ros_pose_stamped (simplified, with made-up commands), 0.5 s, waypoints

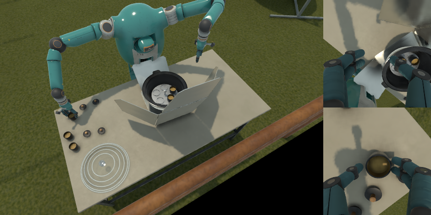R 379 -655 42, 11 -6 -99, -60 -80 -2, 59, tips 0 -38 145, 12 38 147, -12 38 147. L 386 312 332, 0 0 -100, 82 -58 -1, 51, tips 0 35 146, 12 -33 147, -12 -34 147. Base. Camera 1190 -216 1185, -50 16 -85, 31 95 0
right_pose: {position: {x: 0.3792, y: -0.6554, z: 0.0420}, orientation: {x: 0.947, y: -0.314, z: 0.064, w: 0.011}}
right_gripper: {position: 0.0586}
right_thumb: {thumb_x: 0.0000, thumb_y: -0.0380, thumb_z: 0.1455}
right_index: {index_x: 0.0115, index_y: 0.0377, index_z: 0.1467}
right_middle: {middle_x: -0.0115, middle_y: 0.0376, middle_z: 0.1466}
left_pose: {position: {x: 0.3863, y: 0.3120, z: 0.3324}, orientation: {x: -0.888, y: -0.460, z: 0.001, w: 0.003}}
left_gripper: {position: 0.0512}
left_thumb: {thumb_x: 0.0000, thumb_y: 0.0349, thumb_z: 0.1456}
left_index: {index_x: 0.0115, index_y: -0.0334, index_z: 0.1469}
left_middle: {middle_x: -0.0115, middle_y: -0.0336, middle_z: 0.1468}
base: {forward: 0.0000, left: 0.0000, turn_left: 0.000}

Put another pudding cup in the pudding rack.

right_pose: {position: {x: 0.3792, y: -0.6554, z: 0.0327}, orientation: {x: 0.947, y: -0.314, z: 0.065, w: 0.011}}
right_gripper: {position: 0.0310}
right_thumb: {thumb_x: 0.0000, thumb_y: -0.0272, thumb_z: 0.1447}
right_index: {index_x: 0.0115, index_y: 0.0280, index_z: 0.1464}
right_middle: {middle_x: -0.0115, middle_y: 0.0282, middle_z: 0.1463}
left_pose: {position: {x: 0.3859, y: 0.3124, z: 0.3325}, orientation: {x: -0.888, y: -0.460, z: 0.001, w: 0.003}}
left_gripper: {position: 0.0517}
left_thumb: {thumb_x: 0.0000, thumb_y: 0.0346, thumb_z: 0.1458}
left_index: {index_x: 0.0115, index_y: -0.0337, index_z: 0.1469}
left_middle: {middle_x: -0.0115, middle_y: -0.0339, middle_z: 0.1469}
